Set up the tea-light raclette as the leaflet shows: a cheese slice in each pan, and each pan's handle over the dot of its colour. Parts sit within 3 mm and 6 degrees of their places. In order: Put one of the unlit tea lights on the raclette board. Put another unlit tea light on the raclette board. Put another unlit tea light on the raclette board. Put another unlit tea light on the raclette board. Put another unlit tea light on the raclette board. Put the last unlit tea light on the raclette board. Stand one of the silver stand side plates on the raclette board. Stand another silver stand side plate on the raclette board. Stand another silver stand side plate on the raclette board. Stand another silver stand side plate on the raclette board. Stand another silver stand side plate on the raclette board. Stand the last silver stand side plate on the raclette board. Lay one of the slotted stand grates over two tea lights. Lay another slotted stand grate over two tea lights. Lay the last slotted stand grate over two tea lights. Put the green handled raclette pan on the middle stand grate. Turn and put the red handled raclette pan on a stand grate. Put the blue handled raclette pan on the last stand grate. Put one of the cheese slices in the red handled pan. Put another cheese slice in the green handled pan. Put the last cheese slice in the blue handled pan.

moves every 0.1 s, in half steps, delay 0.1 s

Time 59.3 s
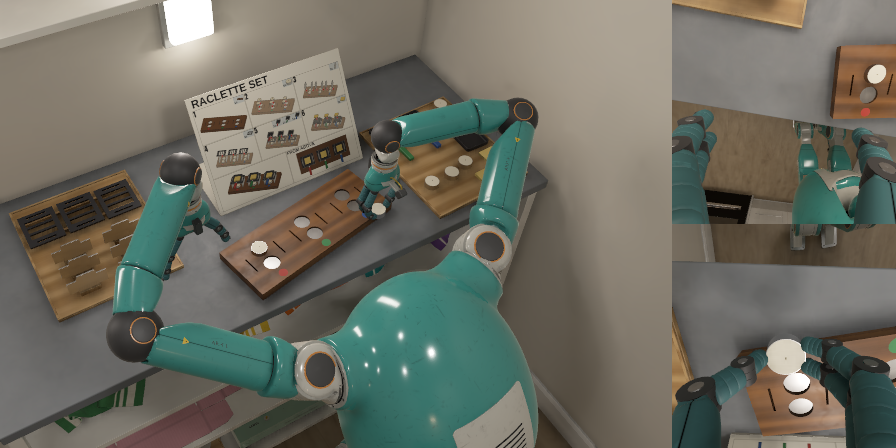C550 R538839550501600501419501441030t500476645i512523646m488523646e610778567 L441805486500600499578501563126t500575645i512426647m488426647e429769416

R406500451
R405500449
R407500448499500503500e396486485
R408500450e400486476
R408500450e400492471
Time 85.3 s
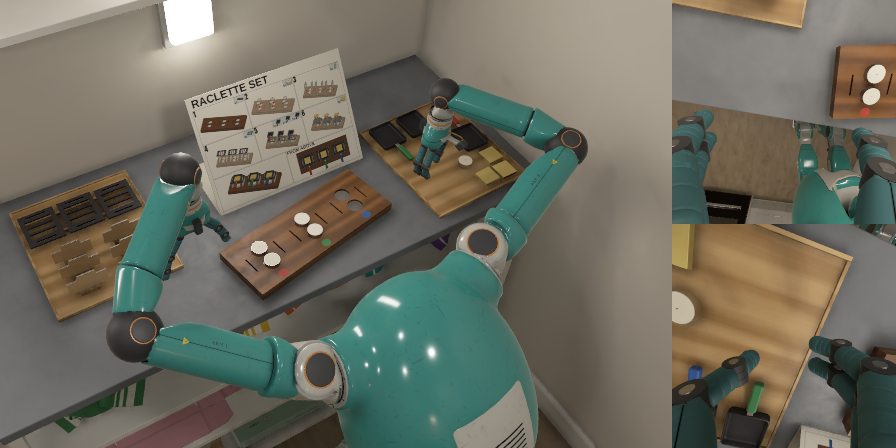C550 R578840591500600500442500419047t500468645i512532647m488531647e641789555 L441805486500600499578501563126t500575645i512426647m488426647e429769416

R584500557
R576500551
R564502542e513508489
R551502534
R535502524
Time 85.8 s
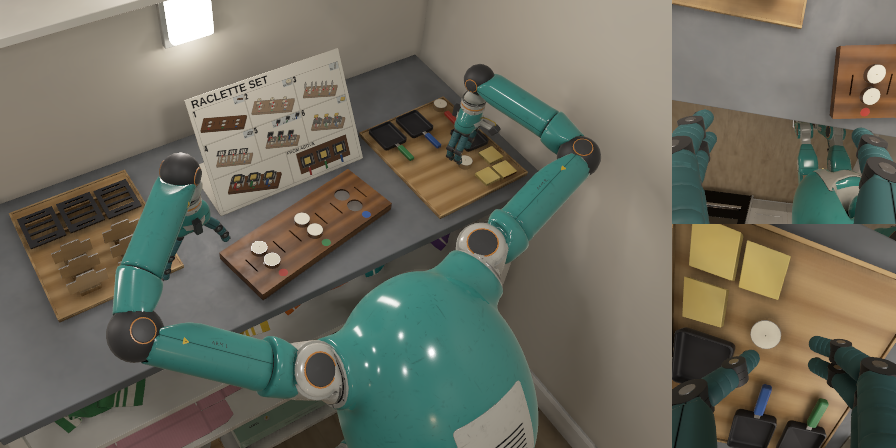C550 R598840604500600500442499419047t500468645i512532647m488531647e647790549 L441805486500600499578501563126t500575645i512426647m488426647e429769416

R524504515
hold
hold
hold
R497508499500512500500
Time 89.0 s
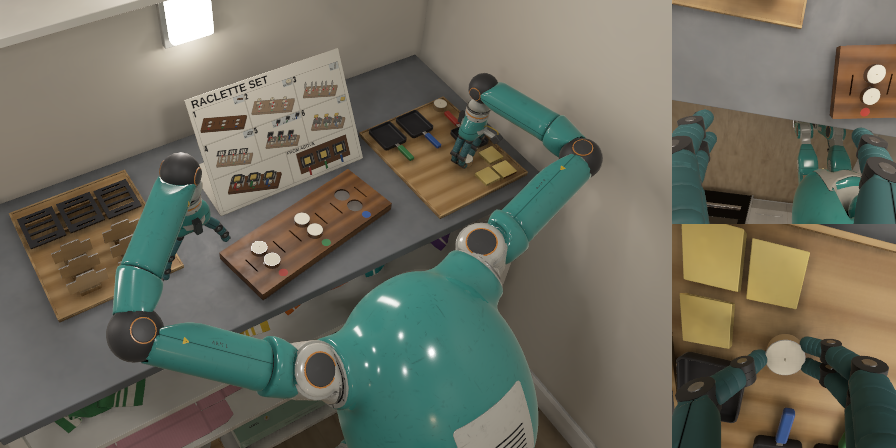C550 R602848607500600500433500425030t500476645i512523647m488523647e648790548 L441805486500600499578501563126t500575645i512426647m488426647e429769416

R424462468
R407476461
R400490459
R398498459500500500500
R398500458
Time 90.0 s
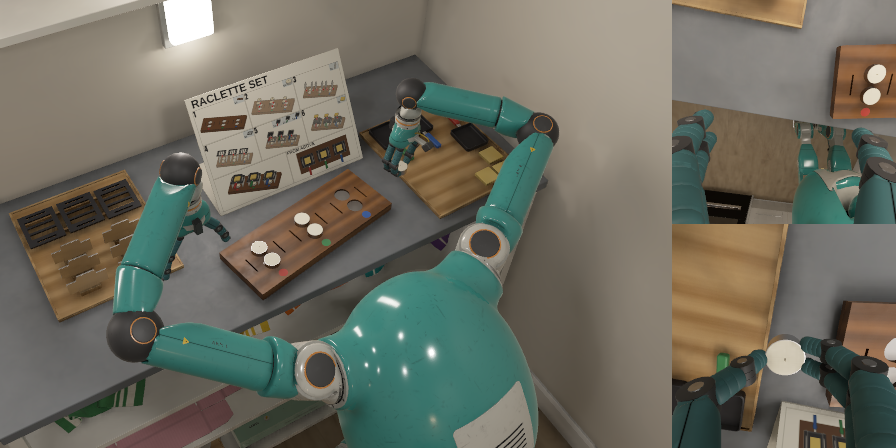C550 R553839587501600501433501425030t500476645i512523647m488523647e624786565 L441805486500600499578501563126t500575645i512426647m488426647e429769416

R403500460499500503500
R408502463
R417506466e425494514
R431508470e439492507
R451512478
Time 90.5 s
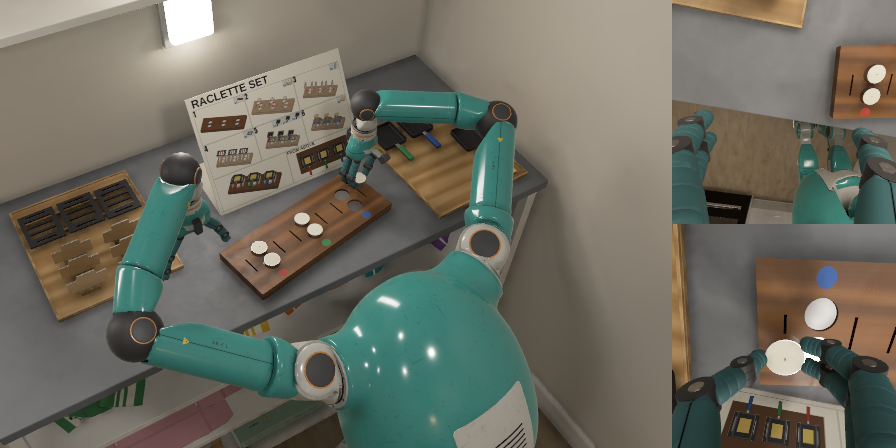C550 R527840576500600500433501425030t500476645i512523647m488523647e602785572 L441805486500600499578501563126t500575645i512426647m488426647e429769416

R468518487
R484516495
hold
R500502500
hold
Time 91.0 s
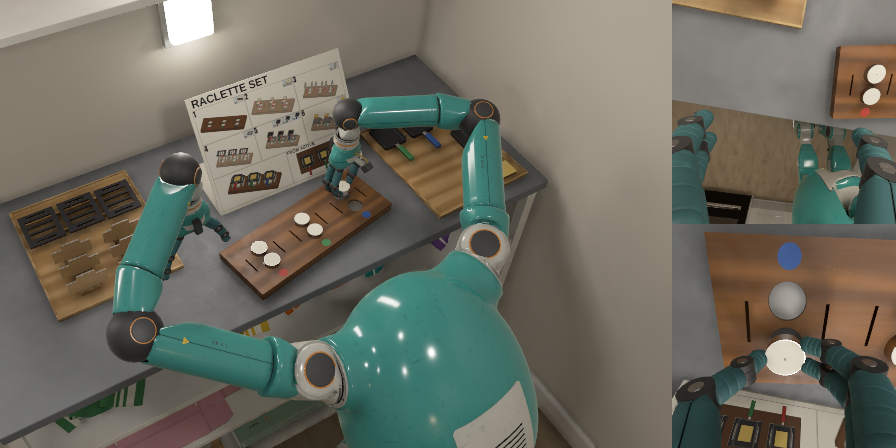C550 R519843573500600500433500425030t500476645i512523647m488523647e594785573 L441805486500600499578501563126t500575645i512426647m488426647e429769416

hold
R502508499
R501518497
R499518498
R500512500
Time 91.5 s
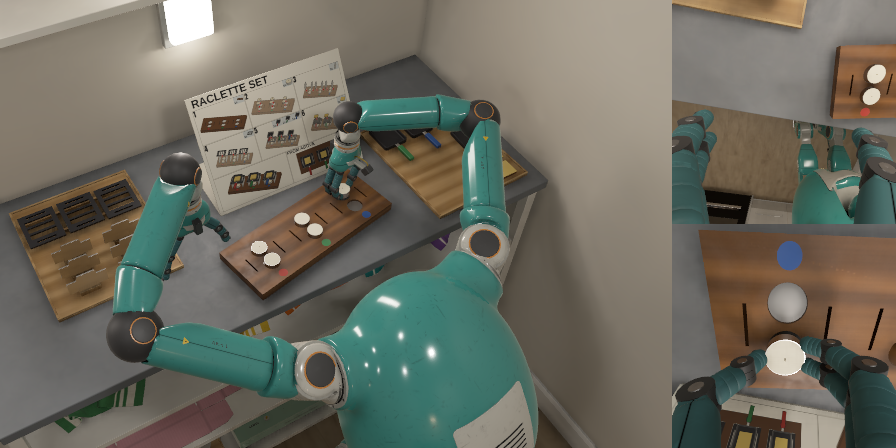C550 R520846572500600500433500425030t500476645i512523647m488523647e594786573 L441805486500600499578501563126t500575645i512426647m488426647e429769416

R500506500
R500506500
hold
R500502500
R500502500
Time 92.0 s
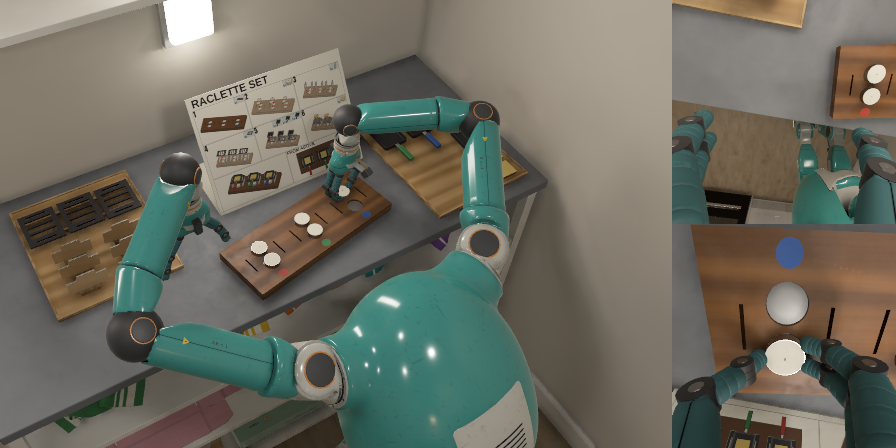C550 R520847572500600500433500425030t500476645i512523647m488523647e594787573 L441805486500600499578501563126t500575645i512426647m488426647e429769416

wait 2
Rt500510497i500493498m500492498
Rt500503499i500498499m500497499
Rt500499500i500501500m500501500
Rt500498500i500502500m500502500
Rt500497500i500503500m500503500
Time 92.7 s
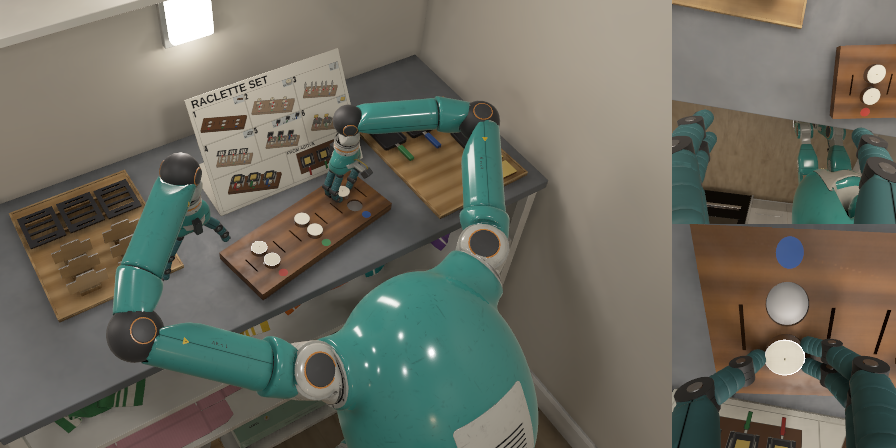C550 R520847572500600500433500425033t500474645i512524647m488524647e594787573 L441805486500600499578501563126t500575645i512426647m488426647e429769416

Rt500496500i500505500m500504500
Rt500494500i500508500m500507500
Ri500506500
Ri500505500m500504500
Rt500499500i500502500
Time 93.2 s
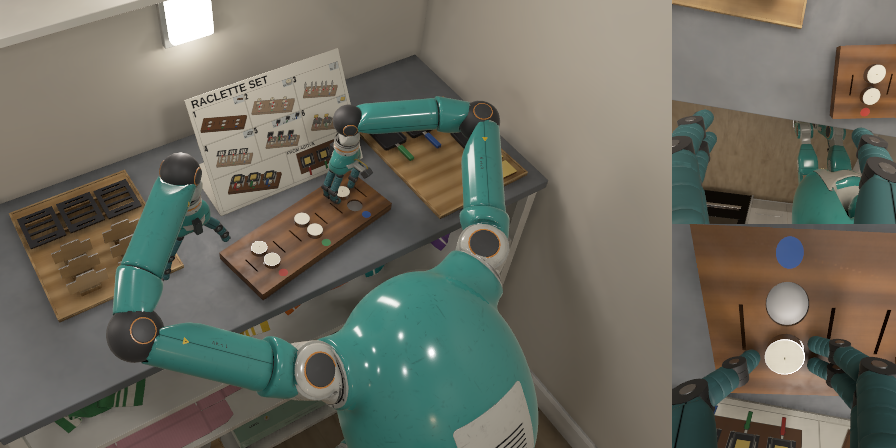C550 R520847572500600500433500425046t500468645i512531647m488531647e594787573 L441805486500600499578501563126t500575645i512426647m488426647e429769416

hold
Ri500499500
R500496500
R503478501
R507458508
R528456533
R549464560
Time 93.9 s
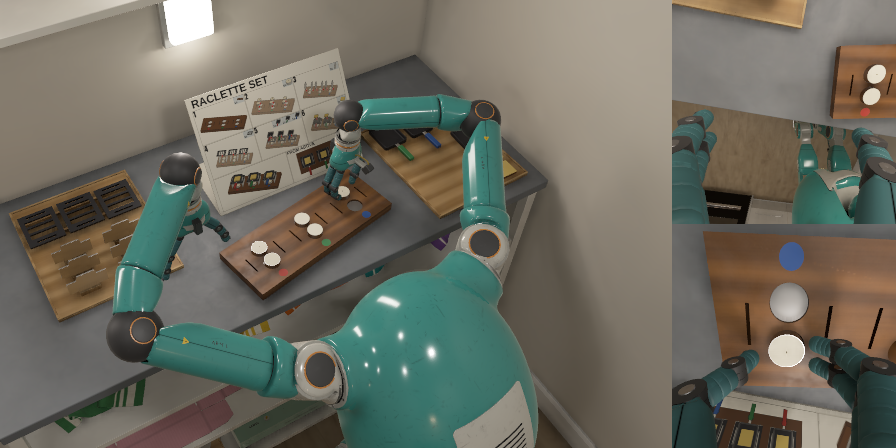C550 R520843573500600500433500425047t500467645i512531647m488532647e595786573 L441805486500600499578501563126t500575645i512426647m488426647e429769416

R563478576e550496492
R568490585500502500500e550500492
R570498587e544508494
R570500587e538508494
R570500587e530506495
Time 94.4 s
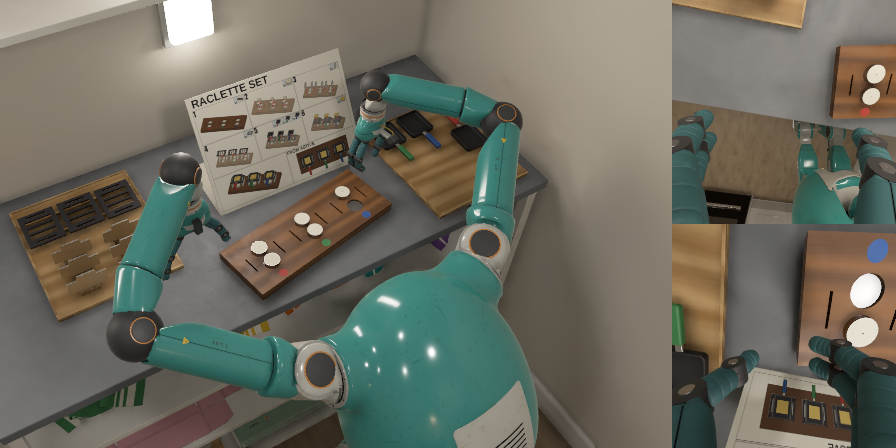C550 R537837593499600500433500426047t500467645i512531647m488532647e608786571 L441805486500600499578501563126t500575645i512426647m488426647e429769416

R570500587
R570502585
R570500587501502497500
R568500585
R565500582
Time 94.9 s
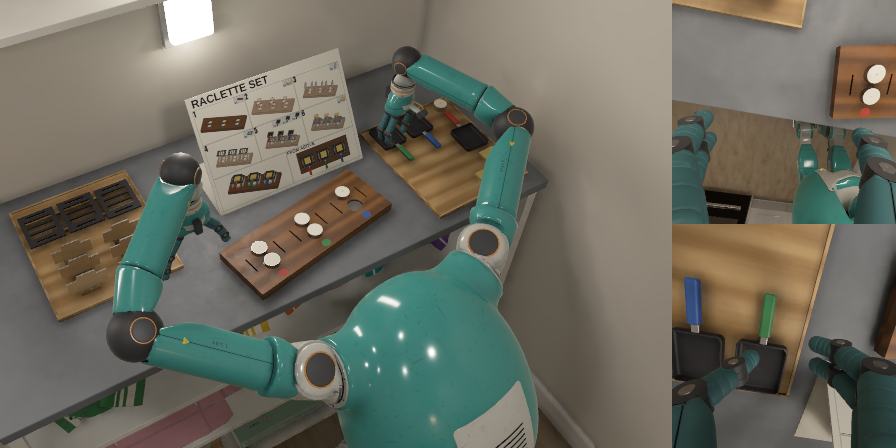C550 R556837617500600500432500426047t500467645i512531647m488532647e613788570 L441805486500600499578501563126t500575645i512426647m488426647e429769416

R559500571
R550500562e480500504
R537500549
R529500537
R517502520
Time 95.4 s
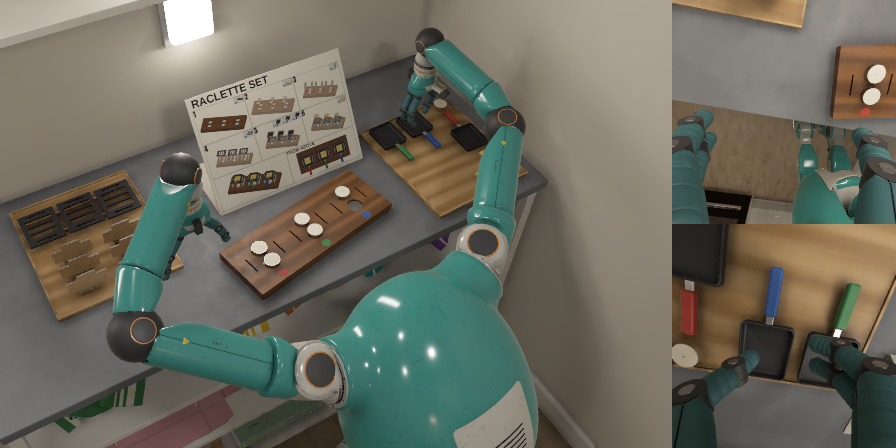C550 R571837635500600500432500426047t500467645i512531647m488532647e609790572 L441805486500600499578501563126t500575645i512426647m488426647e429769416

hold
hold
R499498498500502500500
hold
R500500500
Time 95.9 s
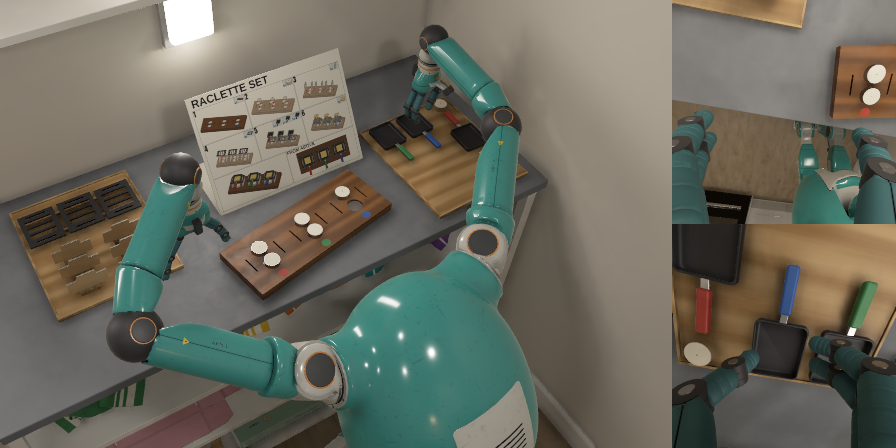C550 R573837637500600500432500427047t500467645i512531647m488532647e607790572 L441805486500600499578501563126t500575645i512426647m488426647e429769416

hold
B500496500
B502490501
B503483502
B505476502
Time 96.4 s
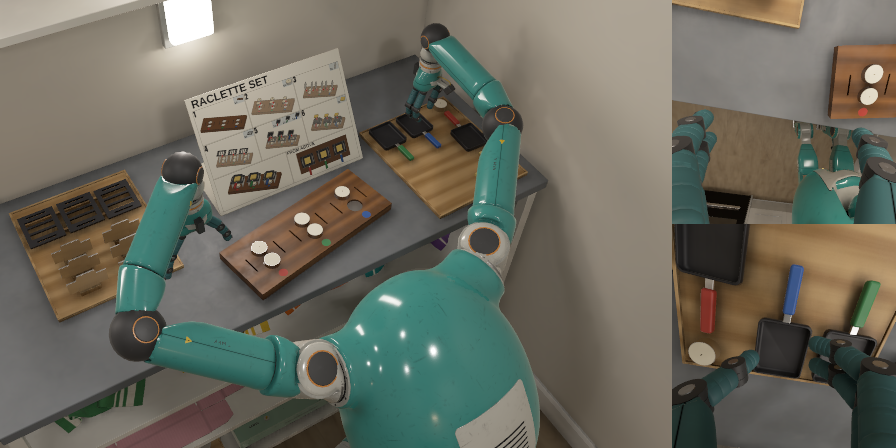C550 R574837639500600500432500427047t500467645i512531647m488532647e609790574 L442805487500600499578500563126t500575645i512426647m488426647e431769417

B506471502
B506469502
B506467502
B507467503
B507469503
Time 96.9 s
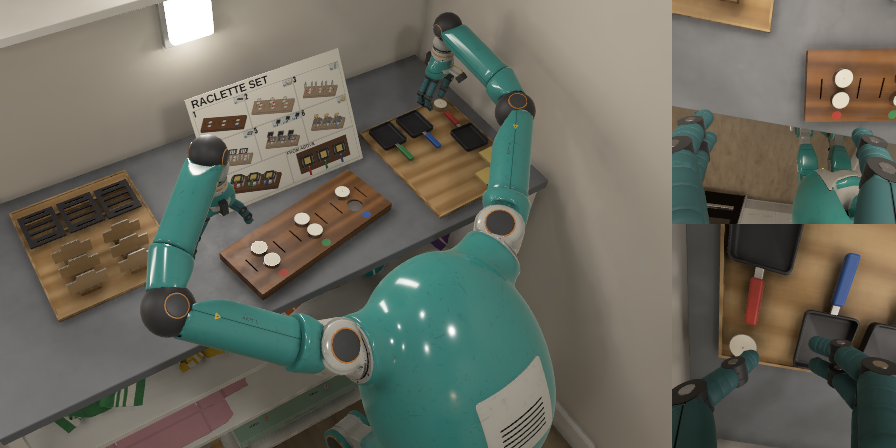C550 R584837652500600500432500426047t500467645i512531647m488532647e618790586 L453805499500600499577501563126t500575645i512426647m488426647e441769428

B506472502
B504476502
B503482502
B502489501
hold
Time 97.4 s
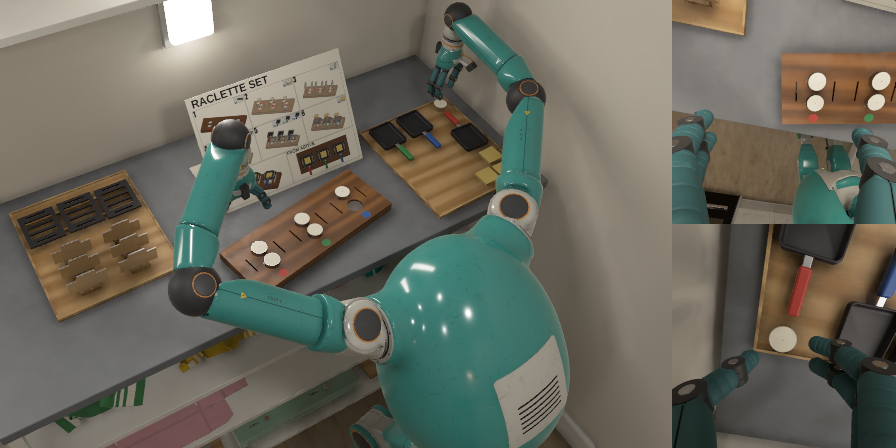C550 R591838663500600500433500426047t500467645i512531647m488532647e626790598 L462805509500600499577501564126t500575645i512426647m488426647e451769439

hold
hold
hold
hold
R501532504
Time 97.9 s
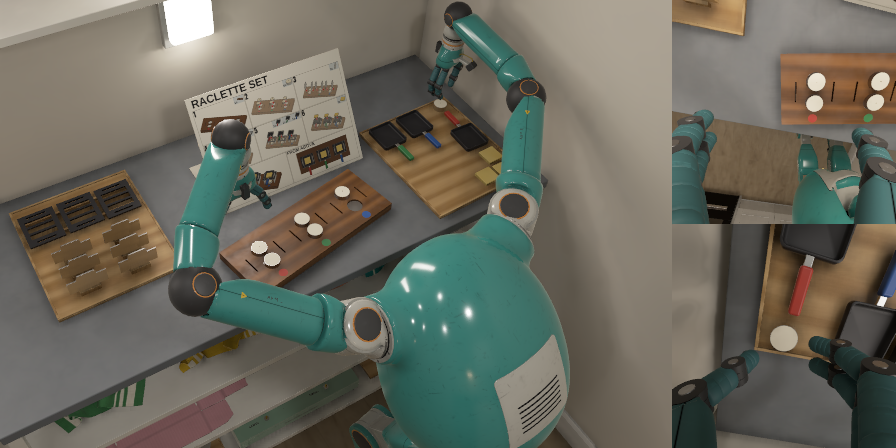C550 R591837663500600500433500426047t500467645i512531647m488532647e626790599 L461805509500600499577501564126t500575645i512426647m488426647e451769439

R499558504
R501558504
R501542502
R500528500501498502500
R500520500
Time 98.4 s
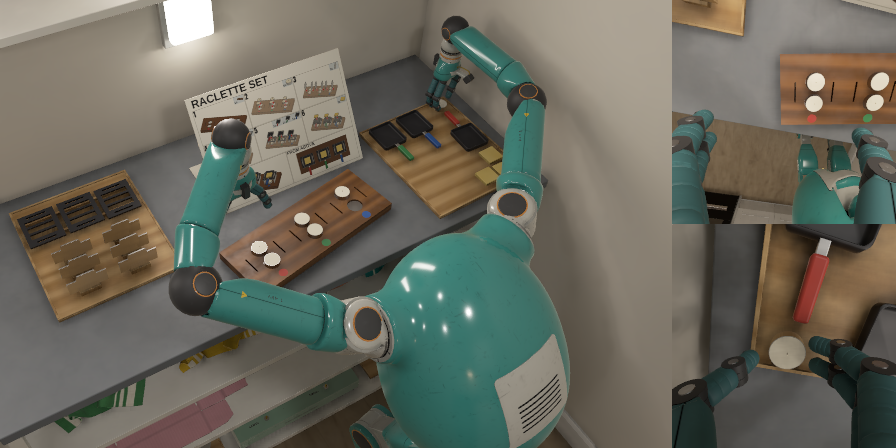C550 R591849664500600500433500426047t500467645i512531647m488532647e628794599 L461805509500600499577501564126t500575645i512426647m488426647e451769439

hold
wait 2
R500500500
Rt500504500i500496500m500495500
Rt500512500i500488500m500488500
Ri500488500m500488500
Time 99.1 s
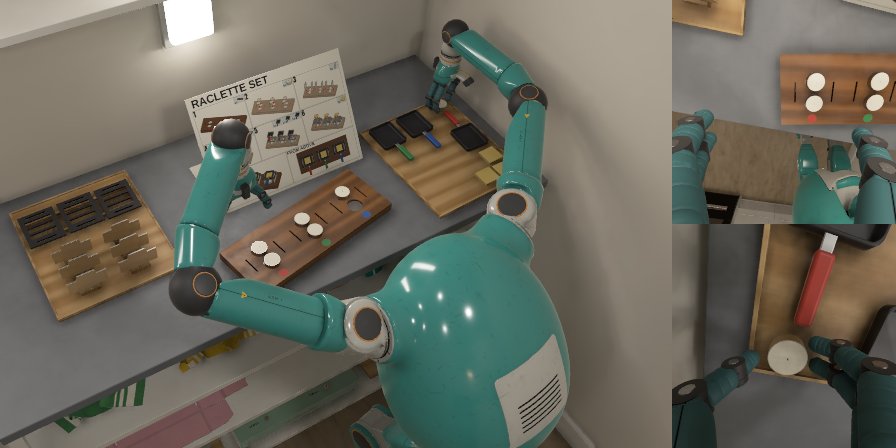C550 R591851664500600500434500425046t500468645i512531647m488531647e629795599 L461805509500600499577501564126t500575645i512426647m488426647e451769439

Rt500512500i500488500m500488500
Rt500502499i500499499m500498499
Rt500507496i500496497m500495497
R500502500t500512495i500492496m500492496
Rm500491497
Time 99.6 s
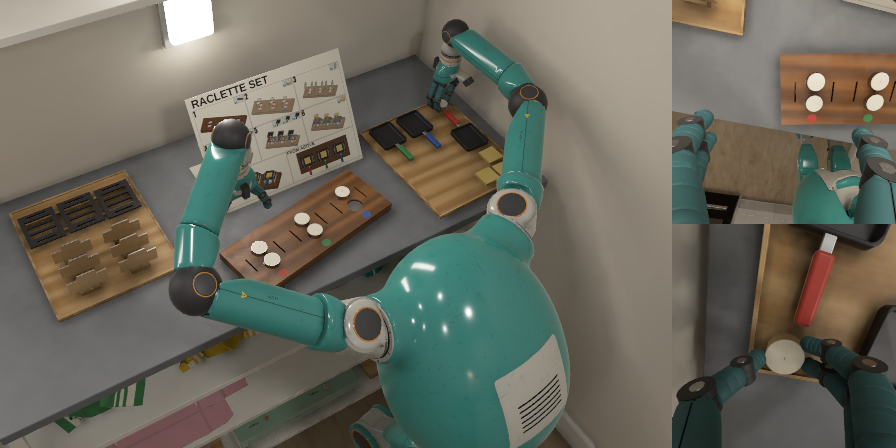C550 R591851664500600500434500425032t500475646i512524647m488523647e629795599 L461805509500600499577501564126t500575645i512426647m488426647e451769439

Rt500513496i500490497m500490497
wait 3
R500496500
R500478500
R497454499
R495428491
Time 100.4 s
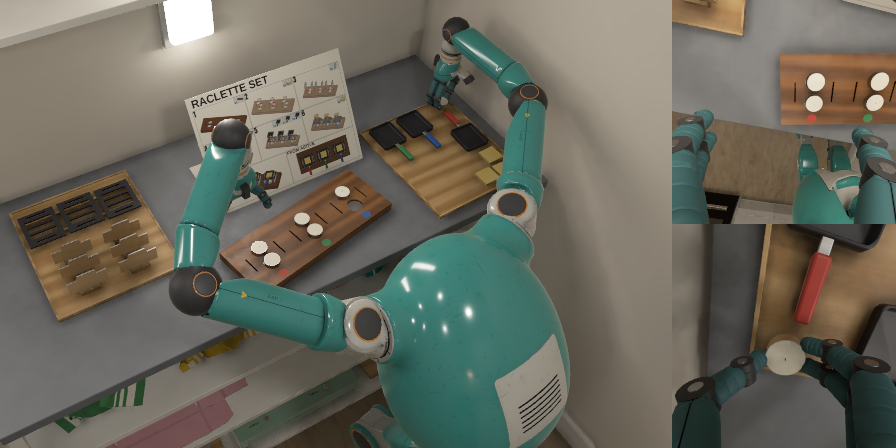C550 R591848664500600500434500425030t500476645i512523646m488523646e628795599 L461805509500600499577501564126t500575645i512426647m488426647e451769439

R489414480
R477412461e501462491
R462424443e510462486
R452448425
R446472412
